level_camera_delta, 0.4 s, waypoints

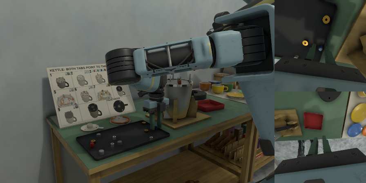R 468 98 1238, 1 100 -1, 71 0 71, 16. L 81 371 895, 0 100 -1, 81 0 59, 29. Base. Camera 395, 0 23 97, 100 0 0

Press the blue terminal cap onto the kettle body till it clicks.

R500500500 L500501500500500500483 B500500500
